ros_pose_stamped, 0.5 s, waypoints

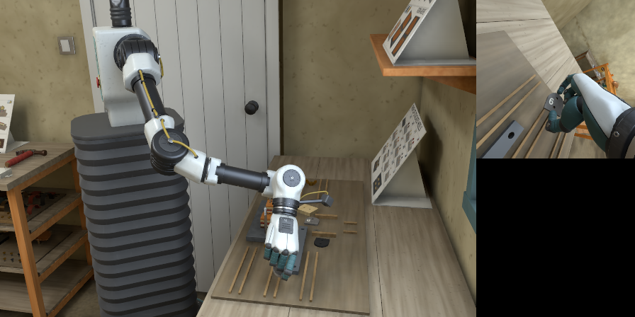R 240 -686 856, -19 9 -98, -32 -95 -3, 26, tips 16 19 107, 17 74 107, 6 45 63, -10 42 56, -22 42 51. Base. Camera -143 -1591 1486, 28 90 -32, 95 -31 -4
pose: {position: {x: 0.2402, y: -0.6857, z: 0.8562}, orientation: {x: -0.981, y: 0.161, z: 0.102, w: 0.030}}
gripper: {position: 0.0258}
thumb: {thumb_x: 0.0163, thumb_y: 0.0188, thumb_z: 0.1068}
index: {index_x: 0.0165, index_y: 0.0742, index_z: 0.1074}
middle: {middle_x: 0.0063, middle_y: 0.0449, middle_z: 0.0629}
ring: {ring_x: -0.0103, ring_y: 0.0420, ring_z: 0.0559}
little: {little_x: -0.0217, little_y: 0.0416, little_z: 0.0509}
base: {forward: 0.0000, left: 0.0000, turn_left: 0.000}

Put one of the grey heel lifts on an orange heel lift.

pose: {position: {x: 0.2888, y: -0.5881, z: 0.9263}, orientation: {x: -0.989, y: -0.097, z: 0.099, w: 0.042}}
gripper: {position: 0.0102}
thumb: {thumb_x: 0.0162, thumb_y: 0.0239, thumb_z: 0.1055}
index: {index_x: 0.0173, index_y: 0.0684, index_z: 0.1056}
middle: {middle_x: 0.0063, middle_y: 0.0450, middle_z: 0.0628}
ring: {ring_x: -0.0100, ring_y: 0.0419, ring_z: 0.0565}
little: {little_x: -0.0212, little_y: 0.0416, little_z: 0.0507}
base: {forward: 0.0000, left: -0.0002, turn_left: 0.000}
